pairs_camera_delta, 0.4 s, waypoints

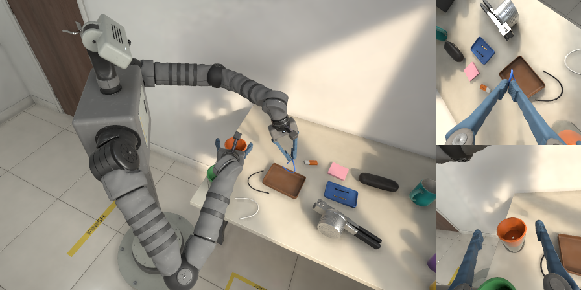R 67 -1 1089, 14 -33 93, 99 14 -10, 124. L 295 45 1051, 37 77 52, -92 36 13, 2. Camera 944, 2 -70 -72

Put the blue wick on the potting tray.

R: position x=-29 y=+25 z=-64 rotation rx=+0.0 ry=-0.1 rz=+0.0 | L: position x=+4 y=+56 z=+50 rotation rx=-1.9 ry=+18.4 rz=+3.0 grip=-2
